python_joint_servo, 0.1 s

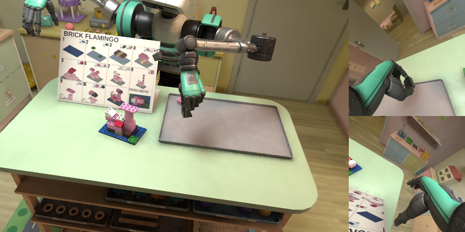R joints 18 115 30 103 108 -78 24, 497 -360 1106, 0 0 -100, 100 0 0, 96, tips 15 -12 123, 21 106 124, 4 106 125, -13 107 122, -28 104 102. L joints 127 52 -95 106 68 -94 82, 588 225 949, 0 1 -100, -86 -51 0, 14, tips 15 -26 124, 15 -66 125, 7 -45 63, -10 -42 56, -22 -42 51. Torso joints 124. Base. Camera 1286 357 1499, -75 -18 -63, -29 95 7
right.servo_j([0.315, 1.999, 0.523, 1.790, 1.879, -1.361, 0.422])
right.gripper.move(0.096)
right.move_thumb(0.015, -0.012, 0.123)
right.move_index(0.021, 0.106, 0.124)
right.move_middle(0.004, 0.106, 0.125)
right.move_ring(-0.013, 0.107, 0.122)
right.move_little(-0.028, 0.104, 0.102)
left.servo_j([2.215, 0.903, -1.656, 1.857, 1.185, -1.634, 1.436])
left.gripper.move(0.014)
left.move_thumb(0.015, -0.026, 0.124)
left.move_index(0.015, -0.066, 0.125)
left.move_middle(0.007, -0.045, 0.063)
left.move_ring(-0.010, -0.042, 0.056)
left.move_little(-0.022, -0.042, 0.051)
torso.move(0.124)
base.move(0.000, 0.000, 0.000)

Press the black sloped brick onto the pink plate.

right.servo_j([0.316, 1.998, 0.523, 1.790, 1.879, -1.362, 0.421])
left.servo_j([2.224, 0.777, -1.631, 1.797, 1.234, -1.550, 1.314])
left.gripper.move(0.000)
left.move_thumb(0.018, -0.058, 0.112)
left.move_index(0.021, -0.036, 0.112)
left.move_ring(-0.010, -0.042, 0.057)
left.move_little(-0.021, -0.042, 0.051)
